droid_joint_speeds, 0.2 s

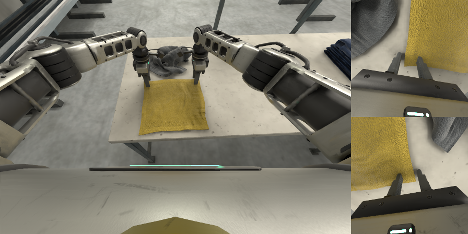R joints 70 3 -74 32 69 -84 -65, 578 -107 818, -7 0 -100, 100 5 -7, 39. L joints 73 15 -89 47 83 -80 -55, 562 145 816, -7 -1 -100, -100 -5 7, 40. Torso joints 422. Base. Head 0 62. Camera 104 0 1276, 47 0 -88, 0 -100 0

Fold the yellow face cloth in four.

[0.00, 0.00, 0.00, -0.01, 0.00, 0.00, 0.00, 0.65, -0.02, -0.01, 0.00, -0.03, -0.01, 0.02, -0.02, 0.63, 0.000, 0.000, 0.000, 0.00, 0.00, 0.00]
